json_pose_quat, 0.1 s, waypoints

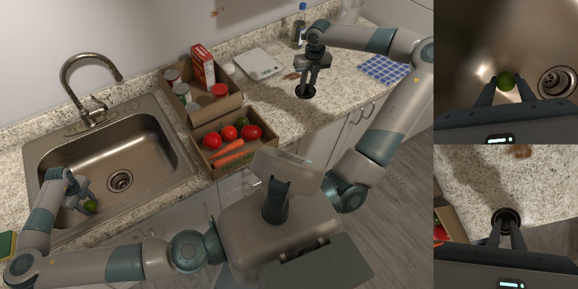R 525 -395 277, 0 0 -100, -26 -97 0, 22. L 505 605 21, 0 0 -100, 79 -61 0, 52. Base. Camera -182 187 1113, 57 -14 -81, -35 -93 -8
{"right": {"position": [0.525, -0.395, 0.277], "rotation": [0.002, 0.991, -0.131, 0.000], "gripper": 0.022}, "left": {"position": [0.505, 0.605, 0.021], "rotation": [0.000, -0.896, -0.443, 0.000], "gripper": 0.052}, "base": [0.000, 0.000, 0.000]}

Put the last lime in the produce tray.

{"right": {"position": [0.525, -0.396, 0.277], "rotation": [0.000, 0.991, -0.131, 0.001], "gripper": 0.001}, "left": {"position": [0.505, 0.605, 0.088], "rotation": [0.000, -0.896, -0.443, 0.003], "gripper": 0.051}}
